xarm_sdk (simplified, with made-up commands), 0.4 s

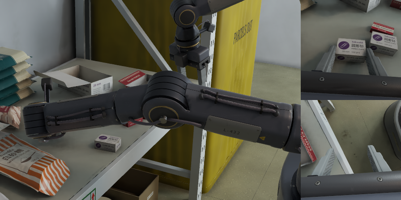R 488 -146 83, -9 -24 -97, -94 34 0, 62. L 752 138 21, 34 -85 -41, -93 -37 0, 55. Camera 38 1147 584, 38 -84 -38, -91 -42 4
right.set_servo_cartesian([487.8, -145.7, 83.4, -180.0, -15.0, -110.1])
right.set_gripper_position(478)
left.set_servo_cartesian([751.6, 137.9, 21.1, 179.9, -66.1, -67.9])
left.set_gripper_position(421)

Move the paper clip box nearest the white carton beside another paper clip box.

right.set_servo_cartesian([493.9, -116.0, 84.0, -180.2, -18.4, -92.3])
left.set_servo_cartesian([751.9, 138.5, 21.1, 179.9, -66.1, -67.9])
left.set_gripper_position(553)
